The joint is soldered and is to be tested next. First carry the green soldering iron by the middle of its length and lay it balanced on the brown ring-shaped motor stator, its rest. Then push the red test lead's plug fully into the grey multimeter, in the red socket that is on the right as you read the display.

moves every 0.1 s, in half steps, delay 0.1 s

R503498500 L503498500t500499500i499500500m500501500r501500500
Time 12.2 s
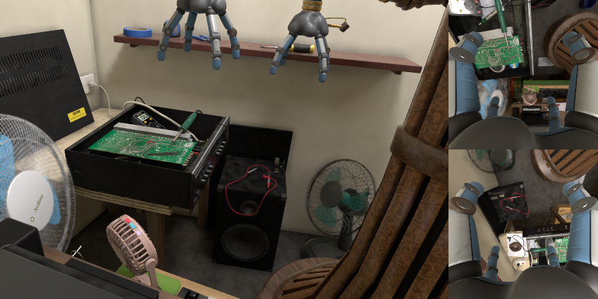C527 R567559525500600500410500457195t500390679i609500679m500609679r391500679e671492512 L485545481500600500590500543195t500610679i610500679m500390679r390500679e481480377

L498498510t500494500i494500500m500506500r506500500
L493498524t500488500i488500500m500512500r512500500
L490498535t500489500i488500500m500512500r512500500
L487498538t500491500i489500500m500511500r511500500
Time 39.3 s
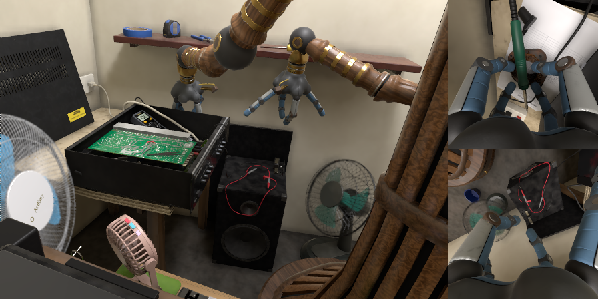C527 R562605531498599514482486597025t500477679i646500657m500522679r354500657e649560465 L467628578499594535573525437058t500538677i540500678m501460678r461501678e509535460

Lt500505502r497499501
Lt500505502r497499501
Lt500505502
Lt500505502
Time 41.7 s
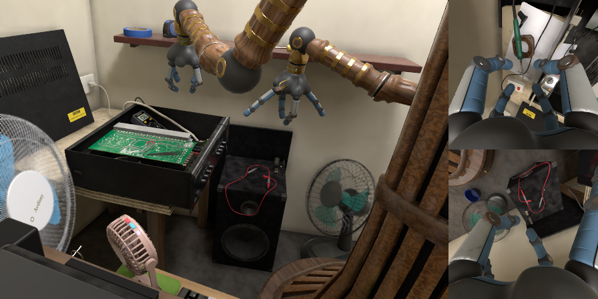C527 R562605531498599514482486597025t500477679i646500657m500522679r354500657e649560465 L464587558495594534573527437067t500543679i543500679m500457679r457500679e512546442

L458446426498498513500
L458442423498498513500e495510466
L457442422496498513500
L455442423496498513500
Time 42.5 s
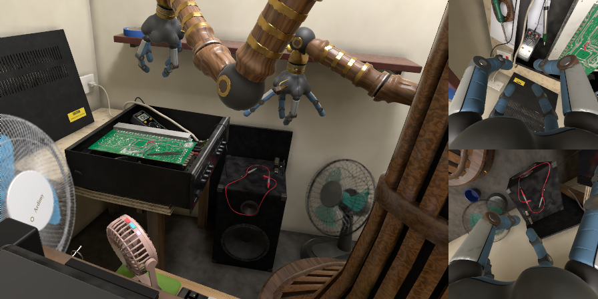C527 R562605531498599514482486597025t500477679i646500657m500522679r354500657e649560466 L444562524476592532569539439067t500543679i543500679m500457679r457500679e512551428

L455442423496498513500
L455442423497498511500
L457442422498498513500
L458440423497498514500
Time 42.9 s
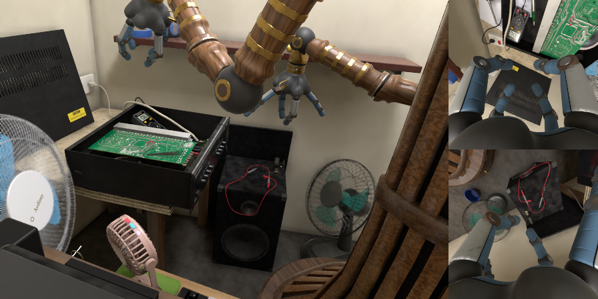C527 R562605531498599514482486597025t500477679i646500657m500522679r354500657e649560466 L433550508467589531566545439067t500543679i543500679m500457679r457500679e511551424

L458444426496496513500
L462448433497496511500
L472460449497498508500
L483474466499498507500
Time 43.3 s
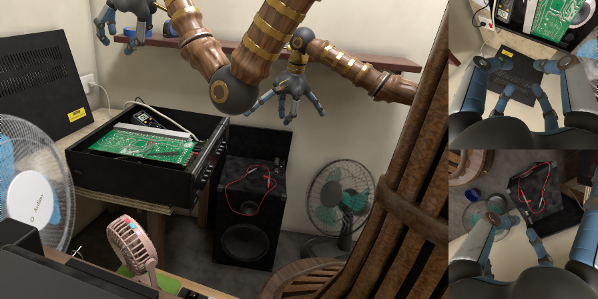C527 R562605531498599514482486597025t500477679i646500657m500522679r354500657e649560466 L425539493460587528563549439067t500543679i543500679m500457679r457500679e508550422

L492486483
L500494494500500500500
hold
hold
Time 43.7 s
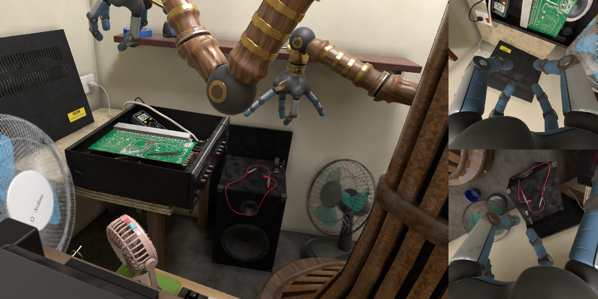C527 R562605531498599514482486597025t500477679i646500657m500522679r354500657e649560466 L423538491459587528562550440067t500543679i543500679m500457679r457500679e507550421

R501500499 L503500500e493500496
R501508499e499508504 L503508500e493508496
R503520500e499520504 L501518499e497520500
R503532500e497534503 L503530500e499532501
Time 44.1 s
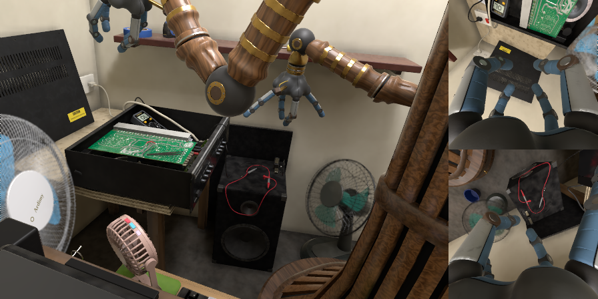C527 R562608531498599514482486597025t500477679i646500657m500522679r354500657e649562466 L423540491459587528563550440067t500543679i543500679m500457679r457500679e507552420

R503542500e499540501 L504542499e500542500
R501552499e500542500 L504552499e507546499
R503548500e500540503 L503546500e504544499
R501540499e500540503 L503538500e499540501
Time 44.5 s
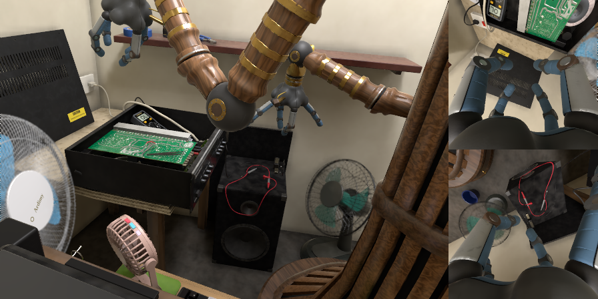C527 R562619531498599514482486597025t500477679i646500657m500522679r354500657e649571465 L424551491459587528563549440067t500543679i543500679m500457679r457500679e508562420

R501536499e497540503 L501536499e497540503
R501538499e497540503 L501538499e499540501
R503540500e499540504 L503538500e499540501
R503538500e499540504 L504536499e499540501
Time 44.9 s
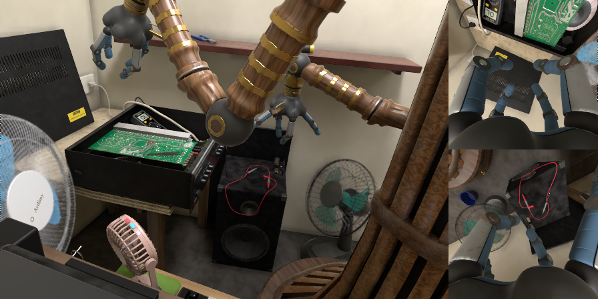C527 R562627531498599514482486597025t500477679i646500657m500522679r354500657e649580465 L423560491459587528563550440067t500543679i543500679m500457679r457500679e508571420

R501540499e497540503 L504538499e499540501
R501538499e497540503 L501536499e497540500
R501540499e499540504 L501538499e497540500
R503540500e499540504 L503538500e499540501
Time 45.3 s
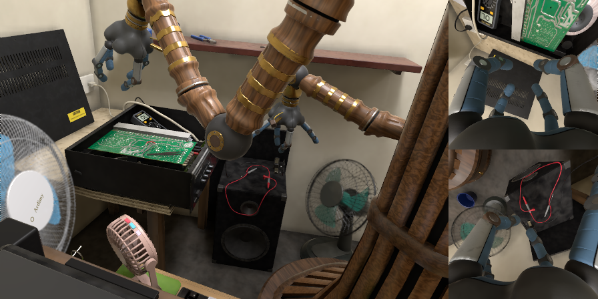C527 R562636530498599514482486597025t500477679i646500657m500522679r354500657e649589465 L423569491458587528563550440067t500543679i543500679m500457679r457500679e508580420

R503538500e499540504 L503538500e499540501
R501528499e497540506 L503528500e493536504
R501516499e497530506 L503516497e490526504
hold
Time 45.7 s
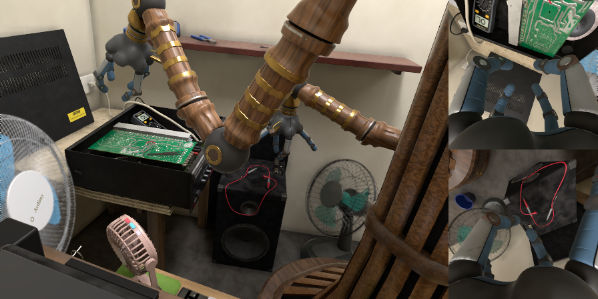C527 R562643530498599514482486597025t500477679i646500657m500522679r354500657e649597466 L424576491458587528563550440067t500543679i543500679m500457679r457500679e507587420

hold
hold
hold
hold
R498508516497504497500 L503498500
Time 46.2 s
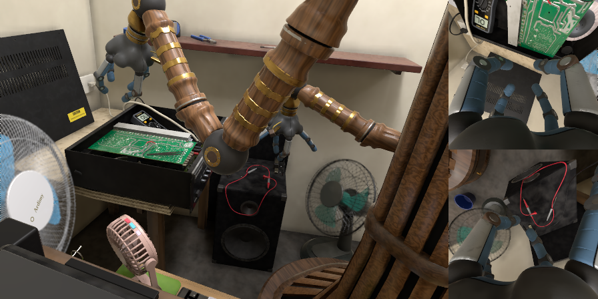C527 R562643530498599514482486597025t500477679i646500657m500522679r354500657e649597466 L424575491459587528563550440067t500543679i543500679m500457679r457500679e507587420

R494518531493510496500
R488532551490518493500
R485542565487522493500
R484546572486524491500
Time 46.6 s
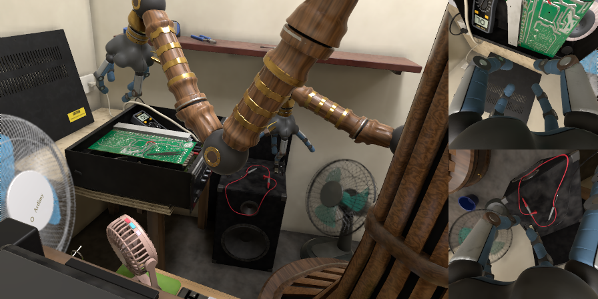C527 R560648539504600508491492599025t500477679i646500657m500522679r354500657e642594479 L424575491459587528563550440067t500543679i543500679m500457679r457500679e507587420

R485552571486524491500
R488558556489520494500
R491564540493514496500
R497564523496508499500
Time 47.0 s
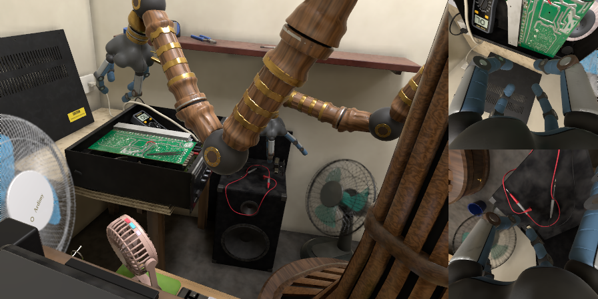C527 R557661552511599497507502600025t500477679i646500657m500522679r354500657e633587494 L424576491459587528563550440067t500543679i543500679m500457679r457500679e507587420

R498562510
R501554501
R503540500
R501520499
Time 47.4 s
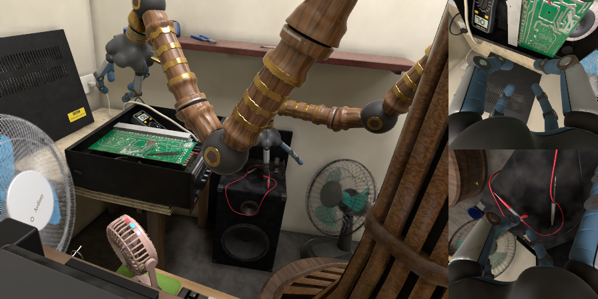C527 R556674554512599495510504599025t500477679i646500657m500522679r354500657e630586496 L424575491459587528563550440067t500543679i543500679m500457679r457500679e507588420

R501506499501500501500
hold
hold
R501508499
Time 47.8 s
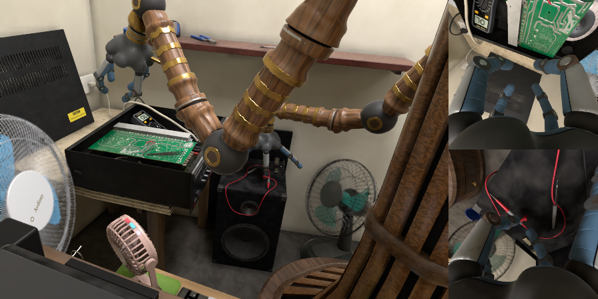C527 R556676554511599496510503599025t500477679i646500657m500522679r354500657e630586496 L424575491459587528563550440067t500543679i543500679m500457679r457500679e507587420

R500520500
R500524500
R501522501
R503522500
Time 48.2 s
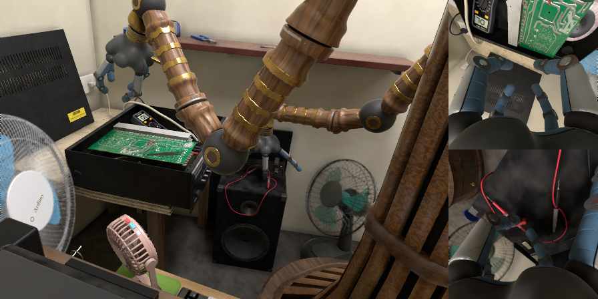C527 R556681554512599496510503599025t500477679i646500657m500522679r354500657e629585497 L424575491459587528563550440067t500543679i543500679m500457679r457500679e507587420

R500520500
R501512499
hold
hold
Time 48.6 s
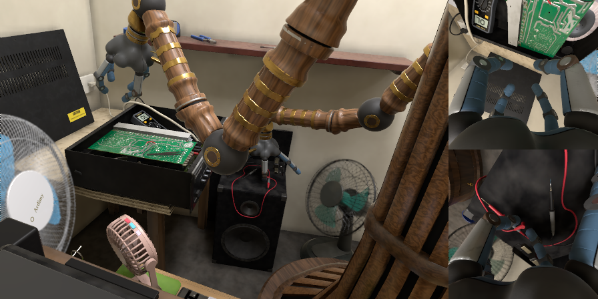C527 R556683555511599496510503599025t500477679i646500657m500522679r354500657e628585497 L424575491459587528563550440067t500543679i543500679m500457679r457500679e507587420

Rt500502500m500499500
Rt500505500m500496500
Rt500505500
R501500499t500505500m500496501
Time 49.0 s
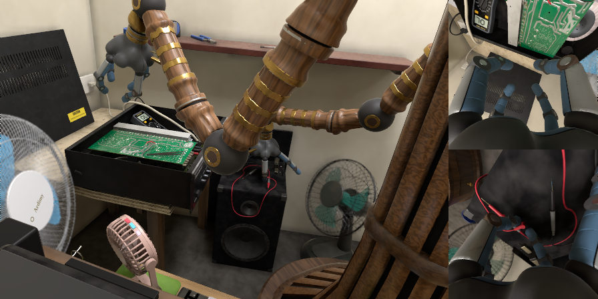C527 R556683555511599496510503599019t500481679i646500657m500519678r354500657e628585497 L424575491459587528563550440067t500543679i543500679m500457679r457500679e507588420

Rt500505500m500496501
Rt500505500m500496500
Rt500505500m500495500
R501502499t500506500m500494500
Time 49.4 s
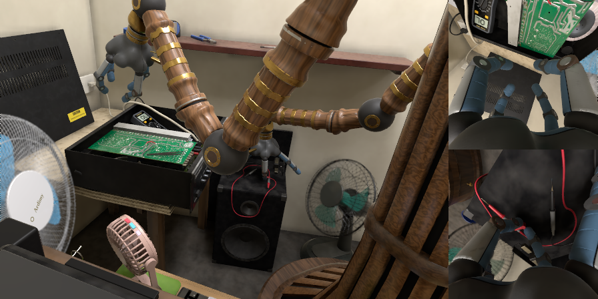C527 R556683555511599496510503599009t500487679i646500657m500515679r354500657e628585497 L424575491459587528563550440067t500543679i543500679m500457679r457500679e507588420

Rt500503498m500496498
Rt500512492i495500504m500484489r504500504
Rt500520485i493500506m500472479r507500506
Rt500524483i492500506m500467475r508500506
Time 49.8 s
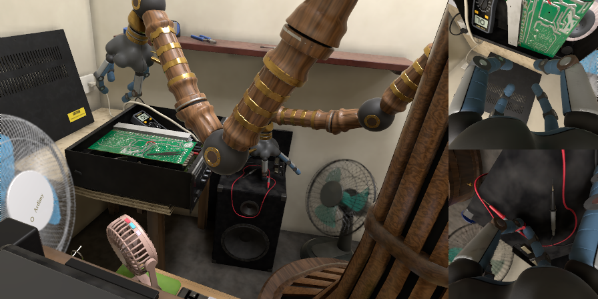C527 R556684555511599496510503599004t500489678i643500660m500513678r357500660e628585497 L424576491459587528563550440067t500543679i543500679m500457679r457500679e507588420

Ri492500506m500468476r508500506
Ri492500506r508500506
Ri492500506r508500505
Ri492500506r508500505
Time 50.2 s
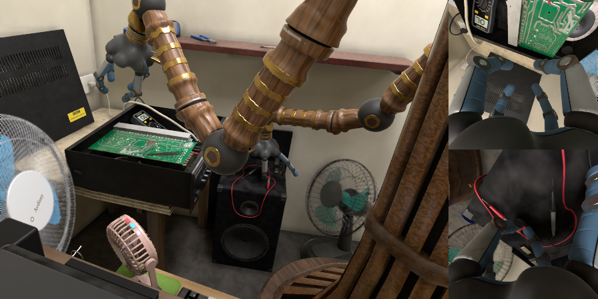C527 R556684555511599496510503599003t500490678i637500664m500512677r367500667e628585497 L424575491459587528563550440067t500543679i543500679m500457679r457500679e507587420

Ri492500505r508500505
Ri492500505r508500505
Ri492500505r508500505
Ri492500505r509500504
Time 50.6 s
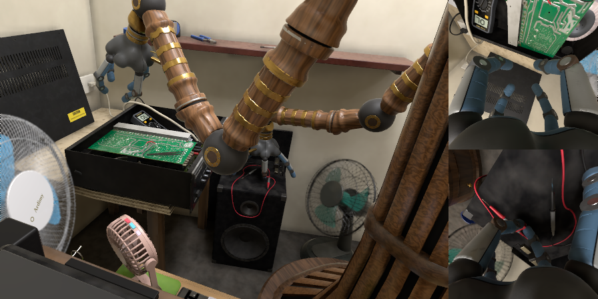C527 R556684555510599496510503599003t500490678i634500666m500512677r376500673e629585497 L424575491459587528563550440067t500543679i543500679m500457679r457500679e507587420

Ri492500505r508500504
R504498499
R504492499
R503482500i492500505
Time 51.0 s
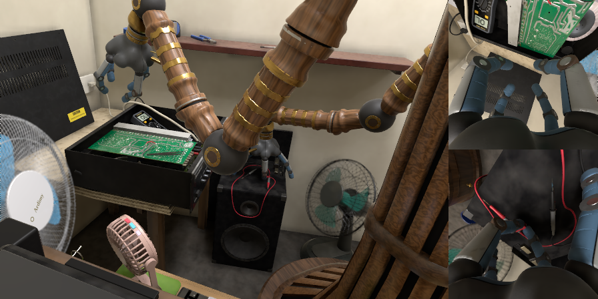C527 R556683554510599496510503599003t500490678i631500668m500512677r384500677e629585496 L424575491459587528563550440067t500543679i543500679m500457679r457500679e507588420

R500472500i492500505
R500462500i491500505
R501452499i492500504
R501454499i492500504
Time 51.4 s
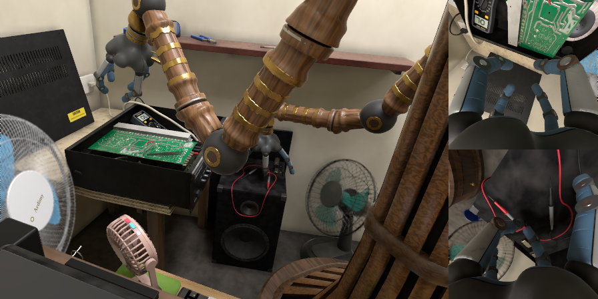C527 R556675555511599496510503599003t500490678i621500674m500512677r384500677e631586495 L424575491459587528563550440067t500543679i543500679m500457679r457500679e507588420

R501462499
R501476499
hold
hold
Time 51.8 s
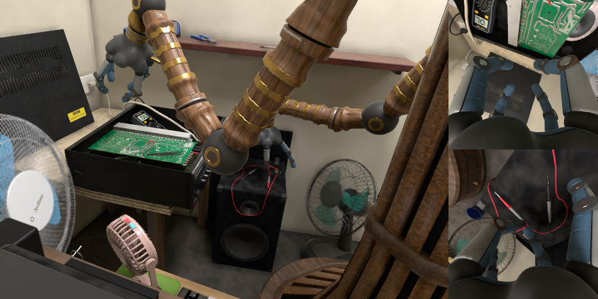C527 R556670554511599496510503599003t500490678i616500677m500512677r384500677e631586495 L424575491459587528563550440067t500543679i543500679m500457679r457500679e507588420

hold
hold
hold
hold
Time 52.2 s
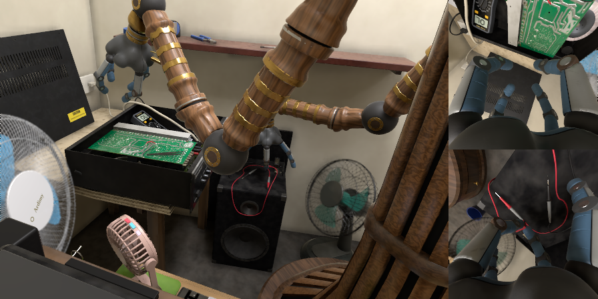C527 R556670554511599496510503599003t500490678i616500677m500512677r384500677e631586495 L424575491459587528563550440067t500543679i543500679m500457679r457500679e507587420

hold
hold
hold
Ri498500500r501500500
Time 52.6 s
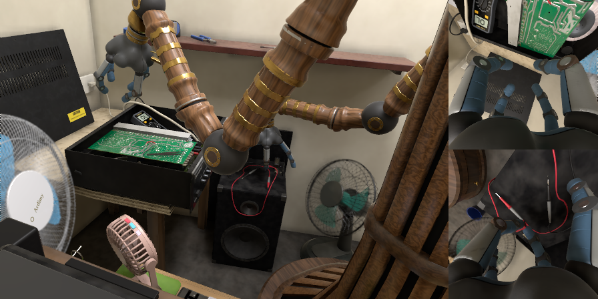C527 R556670554511599496510503599003t500490678i616500677m500512677r384500677e631586495 L424575491459587528563550440067t500543679i543500679m500457679r457500679e507588420

Ri487500505r512500504
Ri487500505
Ri487500504r512500504
Ri492500502r509500502
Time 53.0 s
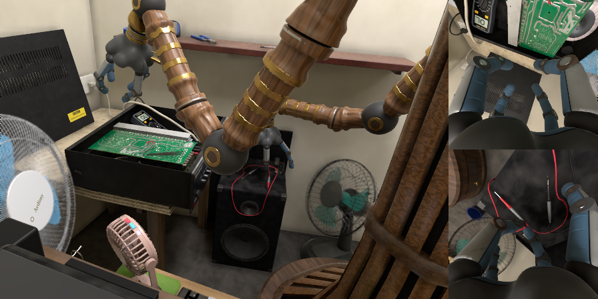C527 R556670554511599496510503599003t500490678i604500681m500512677r395500681e631586495 L424575491459587528563550440067t500543679i543500679m500457679r457500679e507588420

Ri494500501r507500501
Ri494500501r506500501
hold
hold
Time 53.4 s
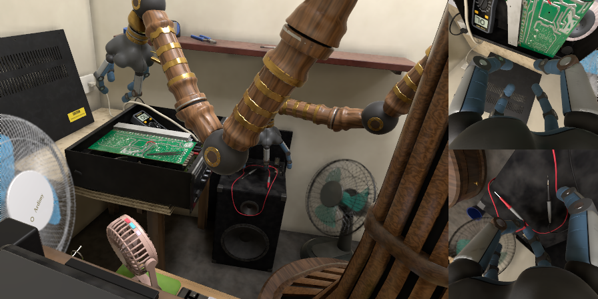C527 R556670554511599496510503599003t500490678i596500682m500512677r403500682e631586495 L424575491459587528563550440067t500543679i543500679m500457679r457500679e507588420

Ri495500500r505500500
Rr505500500
Ri496500500r505500500
Ri496500500r505500500
Ri496500500r505500500
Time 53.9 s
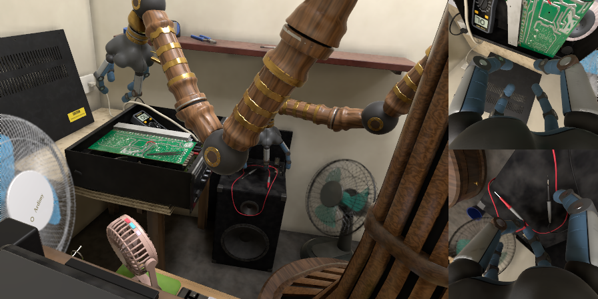C527 R556670554511599496510503599003t500490678i591500682m500512677r408500682e631586495 L424575491459587528563550440067t500543679i543500679m500457679r457500679e507588420

Ri496500500r505500500
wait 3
Ri496500499r504500499
hold
Ri496500499r504500499
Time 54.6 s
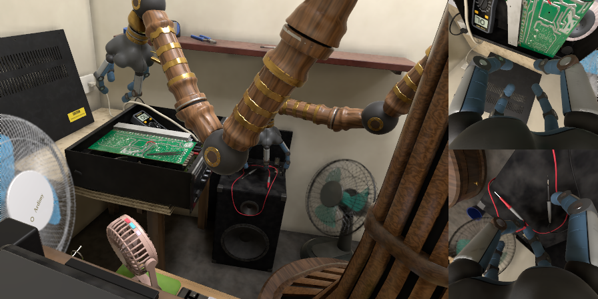C527 R556670554511599496510503599003t500490677i583500682m501513678r418500681e631586495 L424575491459587528563550440067t500543679i543500679m500457679r457500679e507588420

Ri495500499r505500499
Ri495500499r505500499
Ri495500499r505500499
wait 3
R501480493503498503500
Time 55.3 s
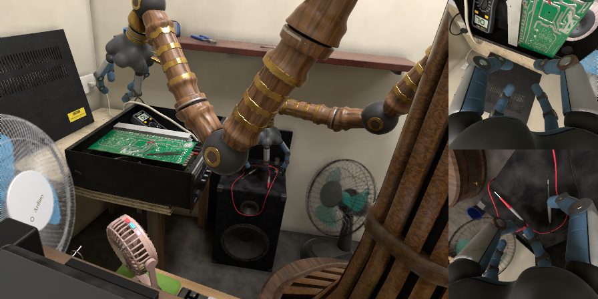C527 R556670554511599496510503599003t500490677i577500680m501513678r423500680e631586495 L424575491459587528563550440067t500543679i543500679m500457679r457500679e507588420

R500458483504494504500
R499436470507492507500
R498416463510490510500
R498406458510486510500
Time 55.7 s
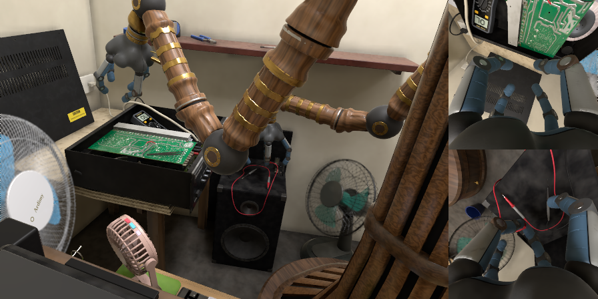C527 R555659550507600501505499600003t500490677i577500680m501513678r423500680e637591487 L424575491459587528563550440067t500543679i543500679m500457679r457500679e507588420

R496402456510486510500
R495402458510486510500
R492400457510486510500
R486400463510488510500
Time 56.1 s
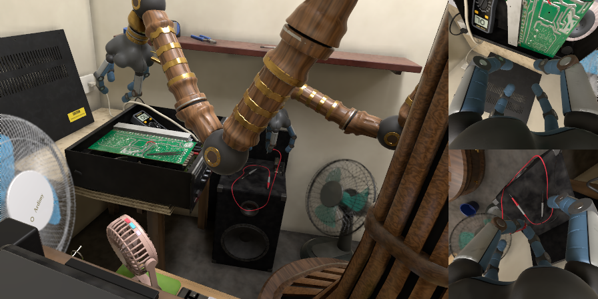C527 R554638541498600509495491599003t500490677i577500680m501513678r423500680e641594479 L424575491459587528563550440067t500543679i543500679m500457679r457500679e507587420

R479400470510488510500
R471400476508488511500
R466400480508488511500
R463400483507488513500e476486538
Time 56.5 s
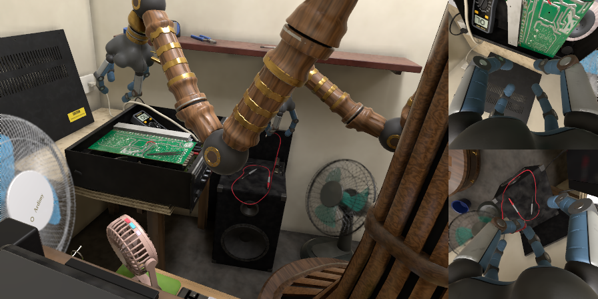C527 R548616535488598516487483598003t500490677i577500680m501513677r423500680e638593481 L424575491459587528563550440067t500543679i543500679m500457679r457500679e507587420

R462404484506488511500
R466422491506490509500e476480544
R470440493504490507500e490478558
R475450494504490507500e501476566
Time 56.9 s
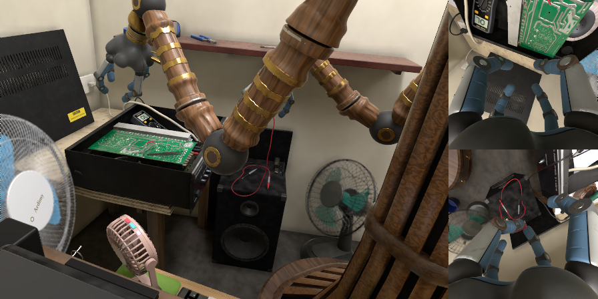C527 R540598532479596519481477595003t500490677i577500680m501513677r423500680e634589491 L424575491459587528563550440067t500543679i543500679m500457679r457500679e507587420

R468454495504488507500e494474562
R441456497506480509500e475470555
R415466499508472509500e460466551 L501498499
R401484505510468507500
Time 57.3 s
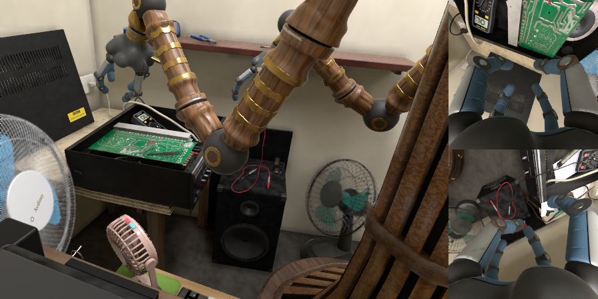C527 R528588532472594521470471591003t500490677i577500680m501513677r423500680e630583503 L424575491458587528563550440067t500543679i543500679m500457679r457500679e507588420

R398500510510466507500
R398508510510464507500
R398510510510464507500
R398510510511466506500
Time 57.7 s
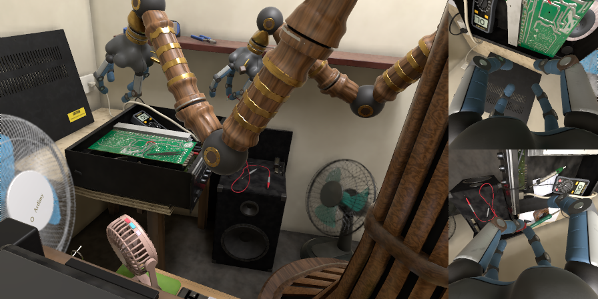C527 R502589534463591519447463576003t500490677i577500680m501513677r424500680e620574510 L424575491458587528563550440067t500543679i543500679m500457679r457500679e506588420

R398510510511466506500
R397512512510464507500e454454528
R398516513510466507500e453452524
R405528515510470507500e452456514
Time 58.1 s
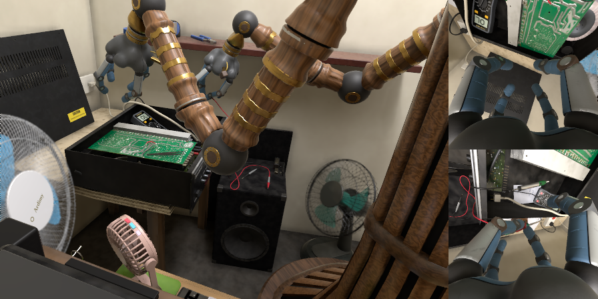C527 R482591536457589516432457560003t500490677i577500680m501513677r424500680e608564516 L424575491458587528563550440067t500543679i543500679m500457679r457500679e507588420

R416546512507478507500
R436566515503488506500
R453576515
R465574515
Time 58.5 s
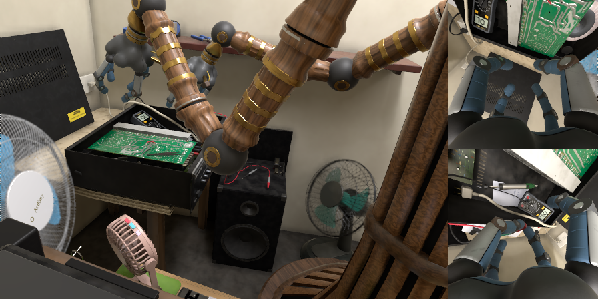C527 R465603539453588512426454548003t500490677i577500680m501513677r424500680e599558515 L424576491459587528563550440067t500543679i543500679m500457679r457500679e507588420

R472564511
R477552508
R484538507
R494520503
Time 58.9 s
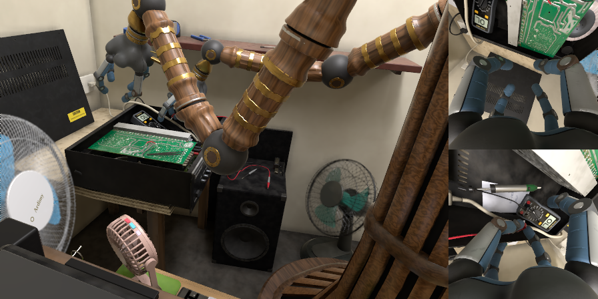C527 R458616542453587512426453548003t500490677i577500680m501513677r424500680e594555512 L424575491459587528563550440067t500543679i543500679m500457679r457500679e507588420

hold
hold
hold
hold
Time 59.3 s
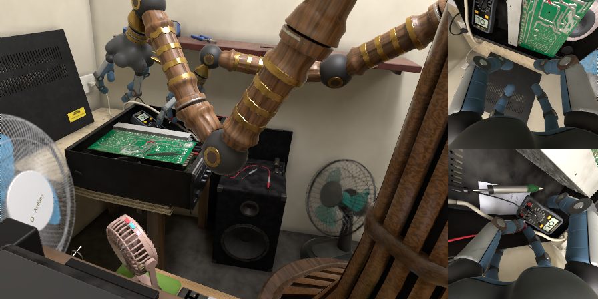C527 R458618542452587513426453548003t500490677i577500680m501513677r424500680e594556512 L424575491459587528563550440067t500543679i543500679m500457679r457500679e507588420

hold
hold
hold
hold
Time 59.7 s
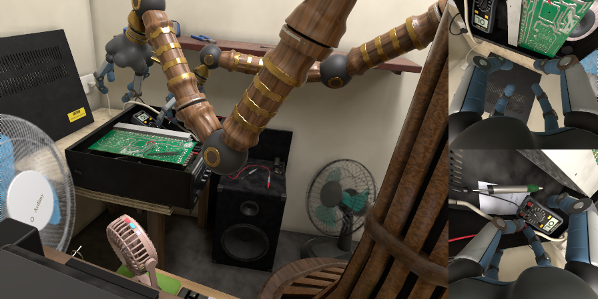C527 R458618542452587513426453548003t500490677i577500680m501513677r424500680e594556512 L424576491459587528563550440067t500543679i543500679m500457679r457500679e507588420

hold
hold
hold
hold
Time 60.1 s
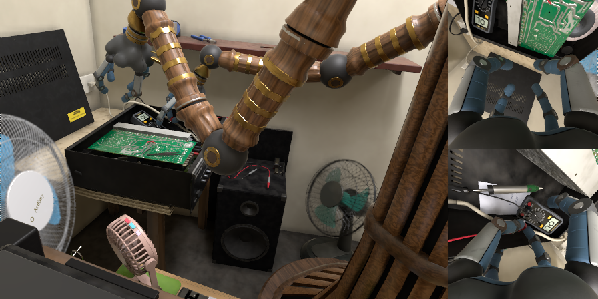C527 R458618542452587513426453548003t500490677i577500680m501513677r424500680e594556512 L424575491459587528563550440067t500543679i543500679m500457679r457500679e507588420

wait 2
R499508501
R493518504
R490524504
R490524504
